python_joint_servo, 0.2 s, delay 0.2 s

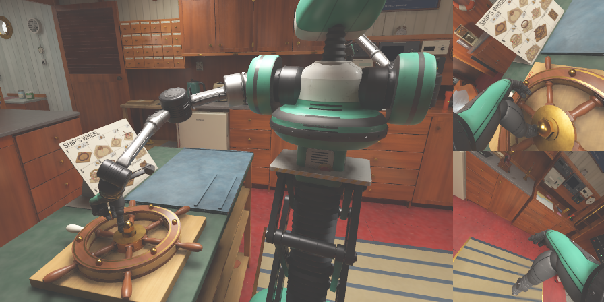R joints 91 0 -46 62 36 -101 40, 595 14 471, 0 0 -100, 100 0 0, 96, tips 15 -12 123, 21 106 124, 4 106 125, -13 107 122, -28 104 102. L joints 111 119 91 71 124 91 54, -395 531 92, 1 0 -100, -36 -93 0, 67, tips 9 -5 124, 24 -87 126, 6 -87 126, -10 -41 65, -21 -39 59. Torso joints 375. Base. Camera -876 -69 558, 85 40 -34, 42 -91 -2
right.servo_j([1.587, 0.000, -0.809, 1.074, 0.629, -1.767, 0.706])
right.gripper.move(0.096)
right.move_thumb(0.015, -0.012, 0.123)
right.move_index(0.021, 0.106, 0.124)
right.move_middle(0.004, 0.106, 0.125)
right.move_ring(-0.013, 0.107, 0.122)
right.move_little(-0.028, 0.104, 0.102)
left.servo_j([1.935, 2.072, 1.589, 1.231, 2.161, 1.590, 0.940])
left.gripper.move(0.067)
left.move_thumb(0.009, -0.005, 0.124)
left.move_index(0.024, -0.087, 0.126)
left.move_middle(0.006, -0.087, 0.126)
left.move_ring(-0.010, -0.041, 0.065)
left.move_little(-0.021, -0.039, 0.059)
torso.move(0.375)
base.move(0.000, 0.000, 0.000)

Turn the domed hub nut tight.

right.servo_j([1.586, 0.002, -0.809, 1.074, 0.630, -1.767, 0.706])
left.servo_j([1.945, 1.985, 1.597, 1.366, 2.163, 1.600, 0.890])
left.gripper.move(0.063)
left.move_thumb(0.015, -0.009, 0.124)
left.move_middle(0.006, -0.086, 0.126)
left.move_little(-0.021, -0.040, 0.059)
